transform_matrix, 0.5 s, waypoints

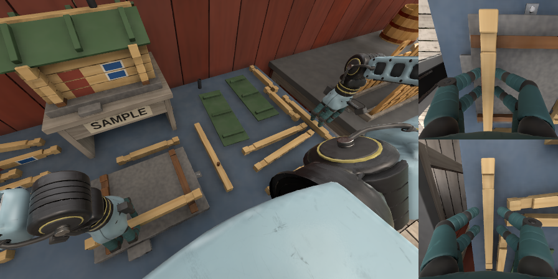R 219 -662 856, 0 0 -100, 16 99 0, 29, tips 19 -23 131, 19 23 131, -19 23 131, -19 -23 131. L 282 89 875, -1 -1 -100, 99 -17 0, 15, tips 19 15 129, 19 -16 130, -19 -16 130, -19 16 130. Base. Camera 111 -44 1338, 48 -33 -81, -57 -82 0
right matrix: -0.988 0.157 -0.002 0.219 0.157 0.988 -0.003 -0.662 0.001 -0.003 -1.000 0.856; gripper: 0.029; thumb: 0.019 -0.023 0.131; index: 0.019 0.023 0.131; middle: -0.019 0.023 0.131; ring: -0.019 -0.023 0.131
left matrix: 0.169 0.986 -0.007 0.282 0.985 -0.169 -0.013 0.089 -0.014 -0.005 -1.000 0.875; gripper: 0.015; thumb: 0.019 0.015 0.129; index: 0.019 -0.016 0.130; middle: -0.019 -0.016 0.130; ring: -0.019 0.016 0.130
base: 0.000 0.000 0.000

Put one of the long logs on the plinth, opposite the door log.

right matrix: -0.988 0.158 0.002 0.219 0.158 0.987 0.006 -0.661 -0.002 0.006 -1.000 0.838; thumb: 0.019 -0.022 0.131
left matrix: 0.178 0.984 -0.013 0.284 0.984 -0.178 -0.019 0.089 -0.021 -0.009 -1.000 0.857; gripper: 0.000; thumb: 0.019 -0.009 0.117; index: 0.019 0.022 0.104; middle: -0.019 0.023 0.103; ring: -0.019 -0.022 0.103
